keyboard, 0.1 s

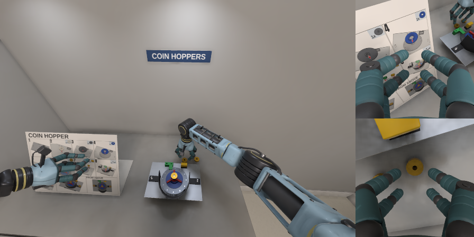R 48 622 433, 0 100 0, -95 0 31, 39, tips 19 -28 131, 19 28 131, -19 28 131, -19 -27 131. L -369 435 265, 46 57 68, 83 0 -56, 18, tips 18 17 130, 19 -17 131, -19 -17 131, -19 17 131. Base. Camera 664, 0 63 78, 100 0 0

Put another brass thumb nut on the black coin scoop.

R> f6 w1
